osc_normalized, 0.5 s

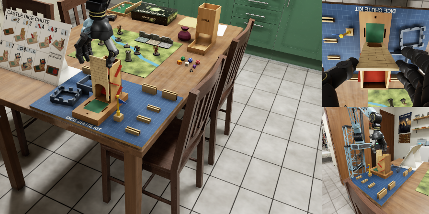R 613 -207 250, 2 4 -100, 10 99 4, 76, tips 0 -47 174, 30 61 178, 0 53 179, -30 61 178. Base. Camera -424 -832 855, 78 27 -57, 35 -93 5

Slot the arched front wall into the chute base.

[0.040, 0.000, -0.060, 0.000, 0.000, 0.000, 0.20, 0.000, 0.000, 0.000, 0.000, 0.000, 0.000, 0.000, 0.000, 0.000, 0.000, 0.000, 0.000, 0.000, 0.000, 0.000]
